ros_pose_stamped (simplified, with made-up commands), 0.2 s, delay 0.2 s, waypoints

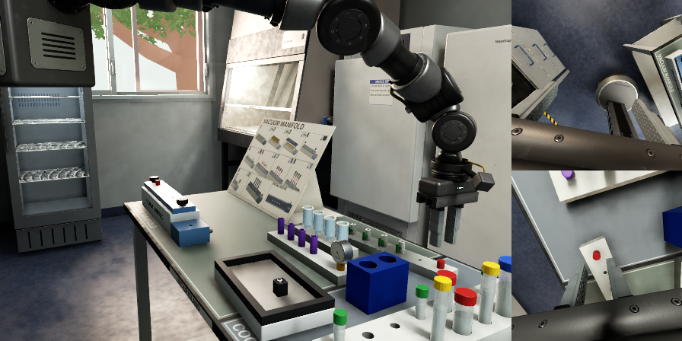R 308 -807 81, 0 1 -100, -66 75 1, 29. L 503 384 452, 0 0 -100, 0 -100 0, 110. Base. Camera -502 -669 362, 94 28 -20, 29 -96 0
right_pose: {position: {x: 0.3084, y: -0.8067, z: 0.0809}, orientation: {x: -0.354, y: 0.935, z: 0.004, w: 0.002}}
right_gripper: {position: 0.0294}
left_pose: {position: {x: 0.5034, y: 0.3837, z: 0.4521}, orientation: {x: 1.000, y: 0.000, z: 0.000, w: 0.000}}
left_gripper: {position: 0.1100}
base: {forward: 0.0000, left: 0.0000, turn_left: 0.000}

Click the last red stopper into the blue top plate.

right_pose: {position: {x: 0.3070, y: -0.8065, z: 0.0613}, orientation: {x: -0.353, y: 0.936, z: 0.001, w: 0.002}}
left_pose: {position: {x: 0.5026, y: 0.3841, z: 0.4525}, orientation: {x: 1.000, y: 0.000, z: 0.000, w: 0.000}}
